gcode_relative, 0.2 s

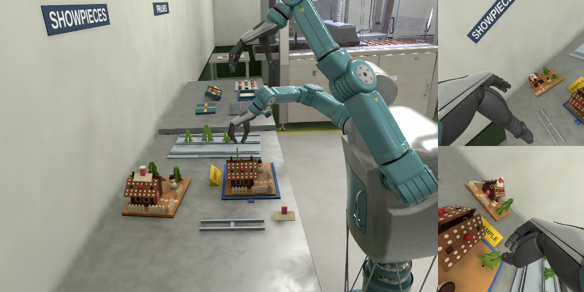R 549 -332 153, 8 -1 -100, 99 6 8, 13, tips 15 33 124, 21 61 125, 4 61 125. L 496 9 524, 6 0 -100, -100 0 -6, 96, tips 15 12 123, 21 -106 124, 4 -106 125. Base. Camera 530 1039 711, 7 -92 -39, -100 -5 -6

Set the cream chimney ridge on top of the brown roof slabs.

T1 G91 G1 X-7.9 Y14.1 Z17.7 A-0.4 B0.0 C3.0 S25.3
T1 M100 (thumb) -0.1 -7.8 0.0
T1 M100 (index) 0.0 7.9 0.0
T1 M100 (middle) 0.0 7.2 0.0
